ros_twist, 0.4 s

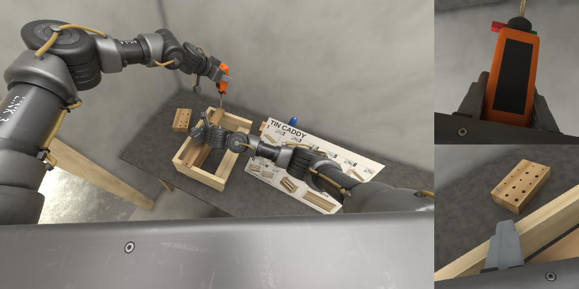R 588 95 147, 63 54 -56, 65 -76 0, 0. L 727 -55 337, 44 -63 -64, 82 57 0, 42. Base. Camera 118 -2 765, 53 -2 -85, -3 -100 0

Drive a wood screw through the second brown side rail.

right_twist: {linear: {x: 0.000, y: 0.000, z: 0.000}, angular: {x: 0.00, y: 0.00, z: 0.00}}
right_gripper: {position: 0.000}
left_twist: {linear: {x: 0.000, y: 0.002, z: -0.012}, angular: {x: 0.00, y: 0.00, z: 0.00}}
left_gripper: {position: 0.032}
cmd_vel: {linear: {x: 0.000, y: 0.000}, angular: {z: 0.000}}
